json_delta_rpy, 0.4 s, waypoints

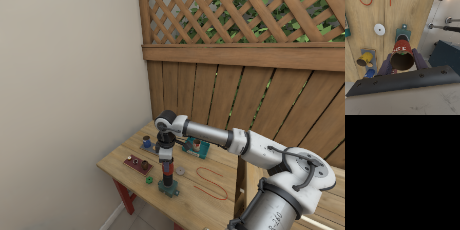R 594 53 204, 0 0 -100, -100 1 0, 51. Base. Camera 260 6 650, 86 6 -51, 7 -100 0

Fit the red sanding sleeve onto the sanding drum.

{"arm": {"position": {"x": 0.6, "y": 2.2, "z": -35.1}, "grip": 0.43}, "base": {"forward": 0.1, "left": 0.0, "turn_left": 0.0}}
